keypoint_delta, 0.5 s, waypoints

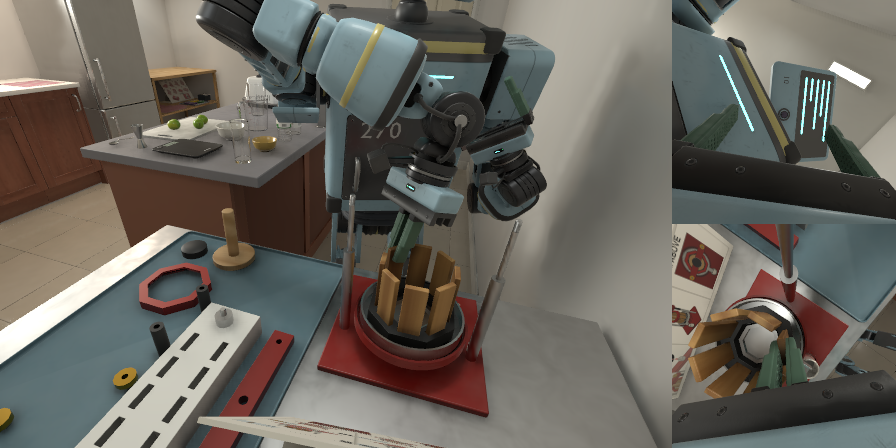R 107 294 426, -24 96 -13, -48 0 88, 7. L 281 102 677, -59 -79 14, 63 -56 -53, 110. Base. Camera 1337, 2 50 87, 100 -3 0

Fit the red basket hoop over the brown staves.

R500496500505500490495500510 L500500500 B500500500
